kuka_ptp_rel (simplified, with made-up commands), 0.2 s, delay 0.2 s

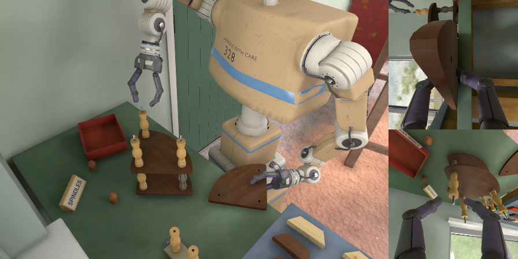R joints 124 24 -110 121 -59 1 66, 404 -116 281, 35 23 -91, -54 84 0, 42, tips 0 -30 146, 0 29 147. L joints -30 11 -48 56 67 62 45, 170 195 8, 95 -31 10, 10 -4 -99, 5, tips 0 10 144, 0 -11 145. Torso joints 513. Base. Camera 687 589 802, -42 -62 -66, -83 56 0

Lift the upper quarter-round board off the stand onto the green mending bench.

R: GRIP(42.8)
L: GRIP(0.0)
